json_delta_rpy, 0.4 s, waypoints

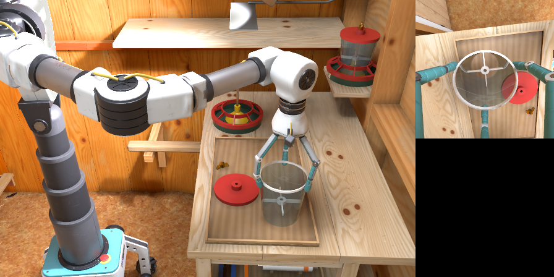R 684 -346 148, 0 0 -100, -72 69 0, 117, tips 0 -64 199, 57 33 200, -56 32 200. Base. Camera 449 -1154 840, 4 82 -57, 100 -7 -2

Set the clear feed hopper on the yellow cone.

{"arm": {"position": {"x": -82.1, "y": 50.6, "z": 45.0}, "rotation": {"roll": 0.1, "pitch": 0.0, "yaw": 0.0}, "grip": 0.58, "thumb": {"thumb_x": 0.0, "thumb_y": 14.2, "thumb_z": 0.2}, "index": {"index_x": -19.0, "index_y": -11.0, "index_z": 0.1}, "middle": {"middle_x": 18.9, "middle_y": -11.3, "middle_z": 0.0}}, "base": {"forward": 0.1, "left": -0.2, "turn_left": 0.0}}
